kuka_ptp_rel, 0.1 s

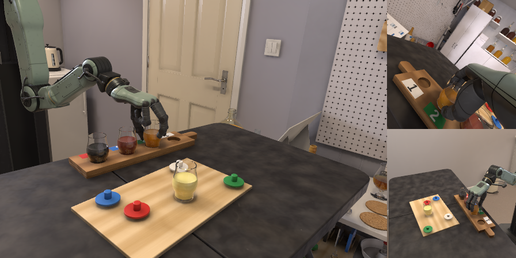R joints -7 -1 122 3 -64 -3, 608 97 990, 33 7 -94, 93 17 34, 50, tips 20 20 149, 31 89 150, 8 89 150, -13 52 67. Torso joints 713. Camera 1181 -499 1293, -54 77 -32, 80 59 7

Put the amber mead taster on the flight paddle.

PTP_REL {A1 0.01, A2 -0.23, A3 -0.10, A4 0.02, A5 0.34, A6 -0.03}
GRIP(34.7)
